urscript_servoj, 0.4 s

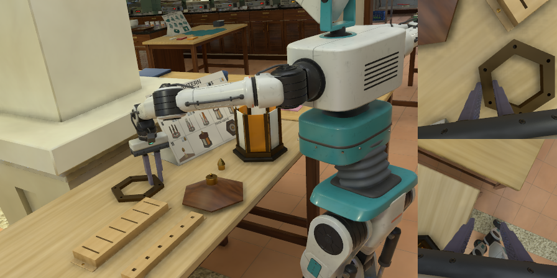R joints 78 85 -73 128 -88 95 101, 330 -360 973, 0 0 -100, -85 -53 0, 62. L joints 87 48 -108 65 97 -70 4, 549 397 834, 0 0 -100, 21 98 0, 26. Torso joints 386. Base. Camera -614 1001 1502, 74 -55 -38, -63 -77 -11
servoj([1.3631, 1.4766, -1.2761, 2.2269, -1.5323, 1.6556, 1.7611]) # right
rq_move(132) # right
servoj([1.5111, 0.8344, -1.8851, 1.1358, 1.6882, -1.2304, 0.0735]) # left
rq_move(204) # left
set_torso([0.386])
set_base([0.000, 0.000, 0.0000])

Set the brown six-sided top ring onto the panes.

servoj([1.3629, 1.4802, -1.2763, 2.2289, -1.5322, 1.6537, 1.7594]) # right
servoj([1.5422, 0.8505, -1.8773, 1.1762, 1.6807, -1.2625, 0.0973]) # left
rq_move(225) # left
set_base([0.000, 0.000, 0.0002])
